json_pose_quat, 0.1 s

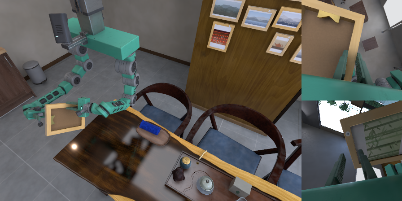R 537 29 502, 6 94 33, -83 23 -51, 37. L 412 85 529, 37 -93 -2, -56 -24 79, 22. Base. Camera 734 886 1289, -59 -36 -72, -52 85 0
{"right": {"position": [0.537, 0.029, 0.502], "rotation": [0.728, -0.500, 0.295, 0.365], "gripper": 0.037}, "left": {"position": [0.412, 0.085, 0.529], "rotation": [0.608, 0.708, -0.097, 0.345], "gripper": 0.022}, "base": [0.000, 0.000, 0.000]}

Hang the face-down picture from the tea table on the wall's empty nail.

{"right": {"position": [0.538, 0.041, 0.506], "rotation": [0.728, -0.499, 0.296, 0.364]}, "left": {"position": [0.412, 0.085, 0.530], "rotation": [0.608, 0.707, -0.098, 0.347], "gripper": 0.000}}
